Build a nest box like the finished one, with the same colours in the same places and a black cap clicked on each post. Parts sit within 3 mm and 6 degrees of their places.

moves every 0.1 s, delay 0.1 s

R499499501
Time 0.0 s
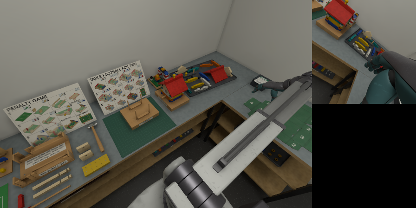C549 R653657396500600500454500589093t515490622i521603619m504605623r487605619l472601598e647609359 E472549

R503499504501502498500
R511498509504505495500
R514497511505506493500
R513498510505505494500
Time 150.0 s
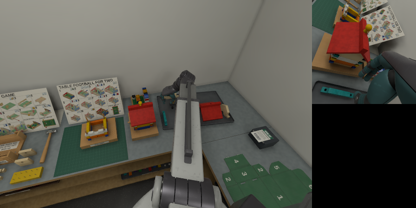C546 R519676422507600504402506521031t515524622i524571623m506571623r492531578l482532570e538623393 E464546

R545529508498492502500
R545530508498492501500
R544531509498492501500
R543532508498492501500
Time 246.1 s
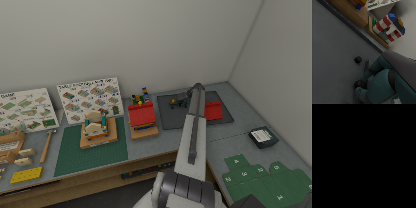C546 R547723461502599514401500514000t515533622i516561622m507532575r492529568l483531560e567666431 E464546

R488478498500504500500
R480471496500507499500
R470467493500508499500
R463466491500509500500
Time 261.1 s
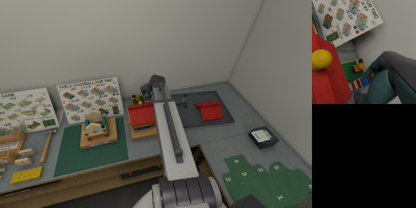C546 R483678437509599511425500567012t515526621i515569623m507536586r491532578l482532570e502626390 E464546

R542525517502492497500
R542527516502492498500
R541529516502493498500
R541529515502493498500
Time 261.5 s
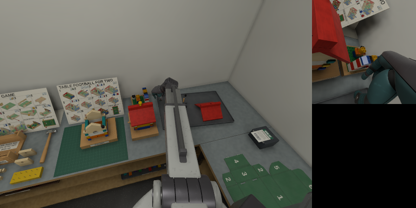C546 R502690444511598516418500557012t515526621i515569623m507536586r491532578l482532570e519635398 E464546

R540530515502492498500
R539531515503492498500
R537532515503493498500
R534532514502494499500
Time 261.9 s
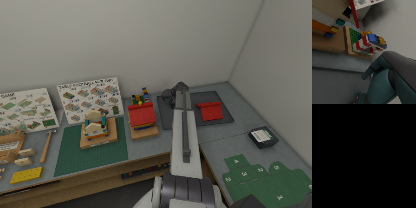C546 R520704451511597521412500547012t515526621i515569623m507536586r491532578l482532570e535647406 E464546

R527529511501495499500
R520526508501496499500
R511519505501498499500
R504512503
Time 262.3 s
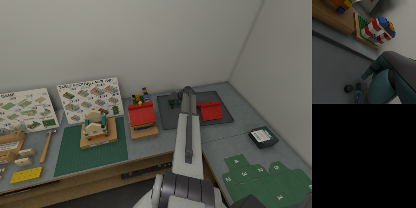C546 R531716456510597523408500540012t515526621i515569623m507536586r491532578l482532570e547659412 E464546

R501505501
hold
R499500500
hold
hold
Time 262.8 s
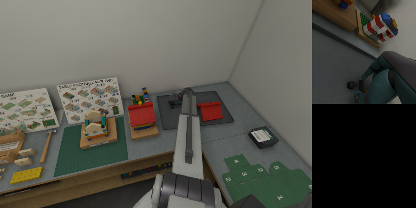C546 R531718456510597524408500540012t515526621i515569623m507536586r491532578l482532570e548662413 E464546

hold
R498500500
hold
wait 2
R500504500
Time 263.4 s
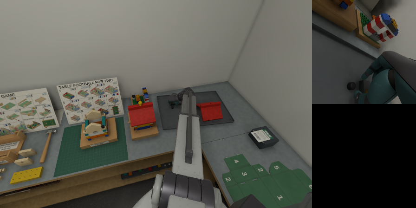C546 R531718456510597524408500540012t515526621i515569623m507536586r491532578l482532570e547662413 E464546

R500508500
R500512500
R499514500t500501500i500501500
R499512501t500504500i500498500
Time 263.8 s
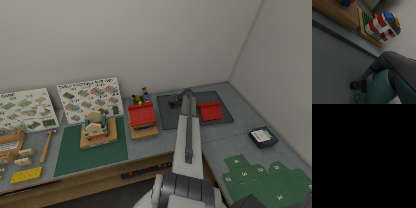C546 R531722456510597524408500540012t515526621i515569623m507536586r491532578l482532570e548664413 E464546

R499508501t501508501i501494500
R500504500t500509500i501491499
Rt500504500i501492499
Rt500504500i500498500
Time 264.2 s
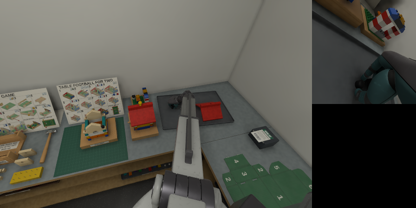C546 R531725456510597524408500540004t515532622i516564622m507536586r491532578l482532570e548668413 E464546

R499501501t501503499i500502500
Rt501507498i500498500m500499497r500499496l501499497
Rm500498496l502499496
Rt501507498i501493499m500498496r500499496
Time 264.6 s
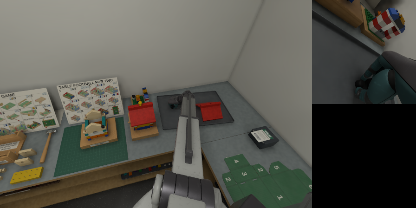C546 R531725456510597524408500540001t515534622i515564623m507536586r491531578l482532570e548668413 E464546

Ri501493499m500498496r500499496l502499496
R499500500m500498496r500499496l501499496
R499498500m500499496r500499496
R499495501m500499496r500499496l501500498
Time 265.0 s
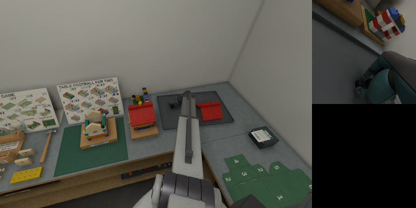C546 R531725456510597524408500540000t515534622i516563622m507533580r492530573l483530564e548668413 E464546

R499493501t501507498m500500497r500499496l501501498
Rm500500497r500499496
R500498500
hold
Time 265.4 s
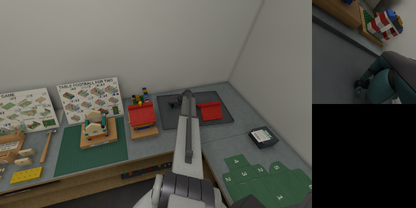C546 R531723456510597524408500540000t515534622i516562622m507533576r492529570l484531561e547666413 E464546

hold
R499495500
R498487500
R494476499500501500500
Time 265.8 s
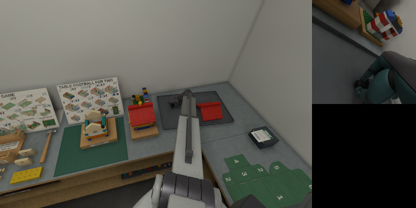C546 R531722456510597524408500540000t515534622i516562622m507533575r492529569l484531560e548665413 E464546

R488466497500502500500
R479461494500504500500
R471460492500506500500
R464464490501507501500
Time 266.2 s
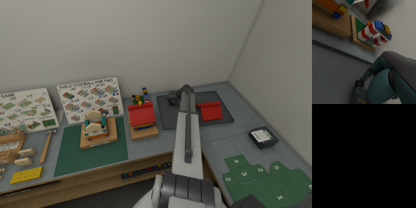C546 R526708454511597523410500543000t515534622i516562622m507533575r492529569l484531560e542653410 E464546

R459469489502507501500
R456474488502507502500
R454477487502507502500
R453480486501507502500
